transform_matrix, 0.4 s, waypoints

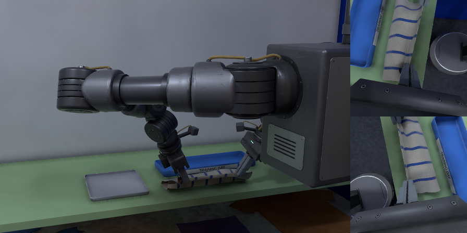R 433 28 53, 26 39 -88, 97 -11 23, 2. L 458 212 50, 16 -45 -88, -97 11 -23, 2. Base. Camera -603 712 524, 89 -39 -23, -40 -92 1
right matrix: 0.004 0.966 0.259 0.433 0.913 -0.109 0.394 0.028 0.409 0.234 -0.882 0.053; gripper: 0.002
left matrix: -0.198 -0.967 0.162 0.458 -0.889 0.108 -0.445 0.212 0.413 -0.232 -0.881 0.050; gripper: 0.002
base: 0.000 0.000 0.000

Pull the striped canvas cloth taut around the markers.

right matrix: -0.001 0.965 0.261 0.439 0.912 -0.106 0.395 0.026 0.409 0.238 -0.881 0.025; gripper: 0.000
left matrix: -0.201 -0.965 0.167 0.465 -0.886 0.106 -0.451 0.211 0.417 -0.238 -0.877 0.025; gripper: 0.005
